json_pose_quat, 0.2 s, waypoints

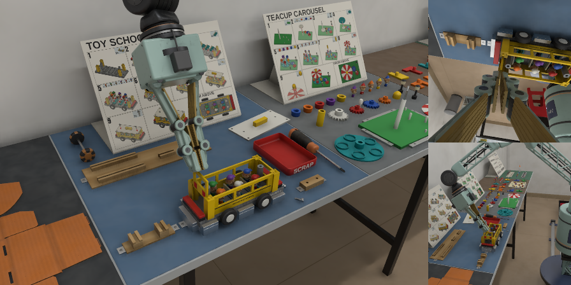R 568 -566 141, 2 57 -82, -100 -3 -4, 2. Base. Camera 860 -19 579, -44 -72 -54, -86 51 2
{"arm": {"position": [0.568, -0.566, 0.141], "rotation": [0.223, -0.687, 0.662, 0.202], "gripper": 0.002}, "base": [0.000, 0.000, 0.000]}

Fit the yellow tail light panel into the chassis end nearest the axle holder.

{"arm": {"position": [0.568, -0.567, 0.109], "rotation": [0.222, -0.689, 0.660, 0.203], "gripper": 0.000}}
